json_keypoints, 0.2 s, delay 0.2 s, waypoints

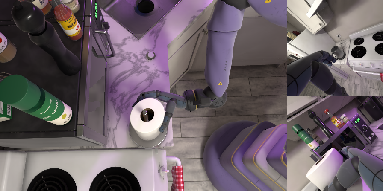R 375 -554 191, 100 -2 -7, -1 -100 3, 83, tips 17 -14 103, 26 86 107, 7 86 107. L 436 -49 511, 0 0 -100, -100 0 0, 83, tips 17 11 104, 26 -92 107, 7 -92 107. Camera 458 -449 800, -18 -25 -95, -69 72 -5
{"right": {"points": [255.7, -551.8, 199.2, 376.1, -502.4, 189.7, 374.7, -604.9, 192.7], "thumb": [17.4, -13.8, 102.5], "index": [26.3, 86.2, 107.1], "middle": [7.2, 86.2, 107.1]}, "left": {"points": [436.1, -49.4, 630.9, 384.5, -49.3, 511.0, 487.1, -49.2, 510.7], "thumb": [16.7, 10.8, 104.2], "index": [26.3, -91.8, 106.6], "middle": [7.2, -91.8, 106.6]}}

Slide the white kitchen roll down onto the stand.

{"right": {"points": [256.5, -550.9, 198.6, 376.9, -501.6, 189.1, 375.5, -604.1, 192.3], "thumb": [17.6, -30.8, 91.1], "index": [26.3, 113.4, 92.1], "middle": [7.2, 113.4, 92.1]}, "left": {"points": [436.1, -49.4, 631.1, 384.6, -49.4, 511.2, 487.2, -49.2, 511.0]}}
